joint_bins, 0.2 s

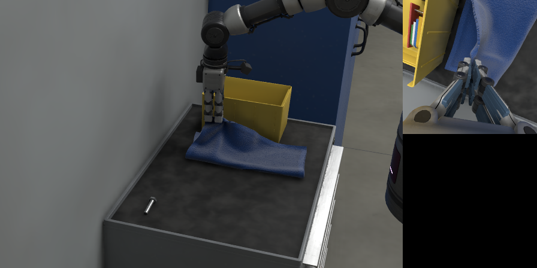R joints -9 60 57 -8 64 4, 656 62 108, 1 -13 -99, -15 98 -13, 4. Torso joints 209. Camera 254 1658 918, 23 -85 -47, -96 -28 4

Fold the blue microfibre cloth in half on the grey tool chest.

134 146 106 125 133 144 1 128
